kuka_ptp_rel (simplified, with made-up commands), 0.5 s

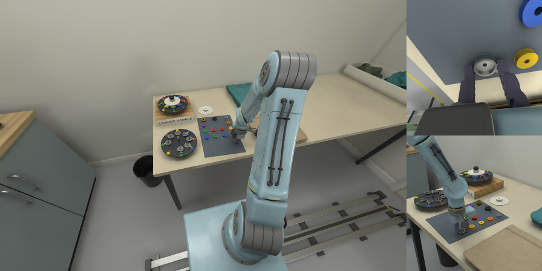R joints 23 33 6 120 -15 31 -105, 471 -135 20, 0 0 -100, 100 -8 0, 31. Torso joints 452. Camera 17 167 638, 65 -15 -74, -23 -97 0

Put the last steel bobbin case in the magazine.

PTP_REL {A1 -0.01, A2 -0.14, A3 -0.05, A4 -0.06, A5 0.16, A6 0.19, A7 0.25}
GRIP(0.0)
